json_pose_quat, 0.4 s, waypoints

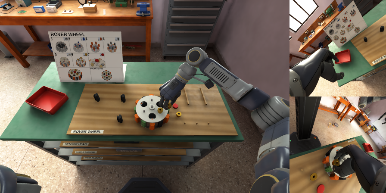R 460 -111 122, 0 0 -100, -55 84 0, 19, tips 16 30 124, 24 64 125, 6 63 125, -10 43 56, -22 41 51. L 357 499 303, 0 0 -100, -100 0 0, 25, tips 15 -19 125, 15 -75 126, 6 -44 75, -10 -40 66, -21 -39 59. Base. Head 0 52. Camera 109 1 637, 61 0 -79, 0 -100 0
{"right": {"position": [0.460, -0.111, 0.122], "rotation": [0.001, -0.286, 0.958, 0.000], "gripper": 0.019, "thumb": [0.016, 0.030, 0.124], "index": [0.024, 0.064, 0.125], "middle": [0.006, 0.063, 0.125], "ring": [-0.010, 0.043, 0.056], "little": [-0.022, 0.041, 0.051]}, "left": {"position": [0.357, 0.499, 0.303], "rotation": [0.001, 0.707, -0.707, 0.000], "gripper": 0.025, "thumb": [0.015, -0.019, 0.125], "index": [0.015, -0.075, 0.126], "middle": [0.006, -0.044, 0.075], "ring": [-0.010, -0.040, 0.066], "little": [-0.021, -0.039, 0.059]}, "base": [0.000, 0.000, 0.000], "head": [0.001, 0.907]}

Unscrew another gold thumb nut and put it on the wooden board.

{"right": {"position": [0.468, -0.201, 0.120], "rotation": [-0.003, 0.075, 0.997, 0.001], "gripper": 0.003, "thumb": [0.017, 0.045, 0.120], "index": [0.022, 0.055, 0.123], "middle": [0.006, 0.056, 0.122], "ring": [-0.010, 0.042, 0.056], "little": [-0.021, 0.041, 0.051]}, "left": {"position": [0.357, 0.500, 0.303]}, "head": [0.003, 0.907]}
